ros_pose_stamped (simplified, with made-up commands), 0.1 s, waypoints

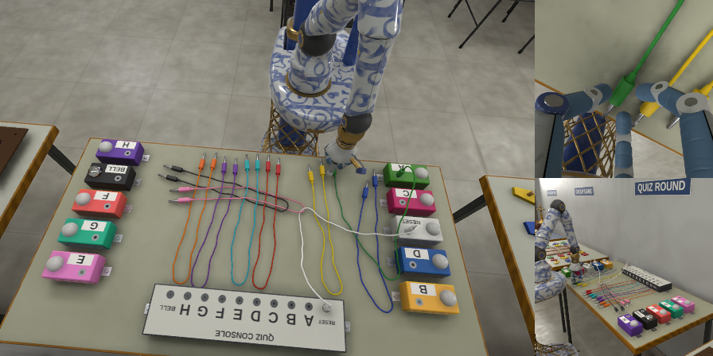R 331 106 28, -6 0 -100, 9 -100 0, 30, tips 0 -23 146, 20 11 146, -20 11 146. Base. Camera 858 -104 844, -49 -1 -87, -8 100 3
pose: {position: {x: 0.3309, y: 0.1060, z: 0.0280}, orientation: {x: -0.999, y: -0.045, z: 0.031, w: 0.001}}
gripper: {position: 0.0297}
thumb: {thumb_x: 0.0000, thumb_y: -0.0228, thumb_z: 0.1465}
index: {index_x: 0.0199, index_y: 0.0115, index_z: 0.1464}
middle: {middle_x: -0.0199, middle_y: 0.0111, middle_z: 0.1464}
base: {forward: 0.0000, left: 0.0000, turn_left: 0.000}

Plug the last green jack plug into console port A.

pose: {position: {x: 0.3293, y: 0.1046, z: 0.0162}, orientation: {x: -0.998, y: -0.049, z: 0.030, w: 0.000}}
gripper: {position: 0.0295}
thumb: {thumb_x: 0.0000, thumb_y: -0.0214, thumb_z: 0.1465}
index: {index_x: 0.0200, index_y: 0.0114, index_z: 0.1468}
middle: {middle_x: -0.0190, middle_y: 0.0107, middle_z: 0.1464}
base: {forward: 0.0002, left: 0.0000, turn_left: -0.001}
